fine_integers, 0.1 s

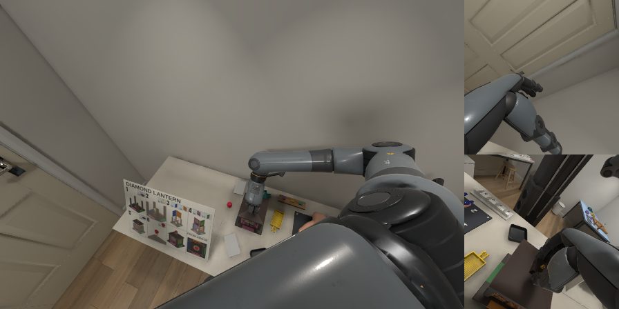R 333 -233 966, -2 2 -100, -73 68 2, 24, tips 17 26 123, 25 66 125, 6 66 125, -13 42 57. L 370 431 1447, 84 -54 5, -53 -81 25, 96, tips 17 13 122, 29 -106 123, 6 -107 125, -18 -107 121. Base. Head -23 51. Camera 120 -31 1666, 58 -25 -78, -40 -92 0
33344,-23325,96559,12538,-28686,-332,2374,1682,2570,12334,2524,6594,12458,560,6593,12458,-1348,4204,5673,37021,43127,144676,18220,-2842,17699,9600,1685,1264,12196,2906,-10595,12350,560,-10687,12460,-1799,-10703,12098,0,0,0,-4096,8888

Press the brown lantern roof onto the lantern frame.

33259,-23284,96101,12539,-28684,-335,896,2063,5673,11169,2424,4990,11948,560,4905,11753,-1329,4133,5752,37000,43164,144656,18215,-2838,17702,9600,1683,1261,12196,2905,-10594,12350,560,-10686,12460,-1799,-10705,12098,-2,0,2,-4089,8888
